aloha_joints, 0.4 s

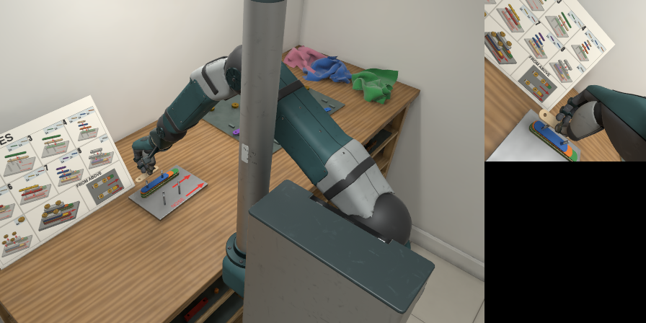R joints -88 53 88 1 -2, 70 666 101, 2 3 -100, 1 100 3, 4, tips 14 38 124, 24 55 125, 7 59 126. Torso joints 720. Base. Camera -473 -147 924, 59 49 -64, 66 -75 3
[-1.534, 0.926, 1.532, 0.011, -0.038, 0.04, 0.014, 0.038, 0.124, 0.024, 0.055, 0.125, 0.007, 0.059, 0.126, 0.720, 0.000, 0.000, 0.000]

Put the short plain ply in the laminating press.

[-1.487, 0.936, 1.497, 0.031, -0.029, 0.00, 0.016, 0.050, 0.121, 0.023, 0.052, 0.124, 0.006, 0.052, 0.122, 0.720, 0.000, 0.000, 0.000]
